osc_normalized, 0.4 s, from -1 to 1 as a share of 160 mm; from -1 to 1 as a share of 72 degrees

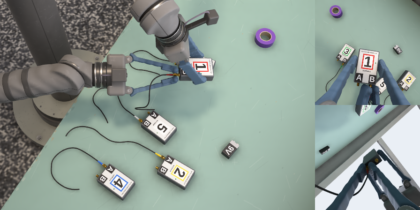R 603 52 167, 65 75 -8, -62 59 51, 7. L 632 109 174, 28 32 -91, 75 -66 0, 53. Camera 952 -343 1081, -31 31 -90, 69 72 1

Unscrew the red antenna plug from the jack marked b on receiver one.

[0.000, 0.000, -0.001, -0.002, 0.000, 0.005, 0.73, 0.000, 0.000, 0.000, 0.000, 0.000, 0.000, 0.29]
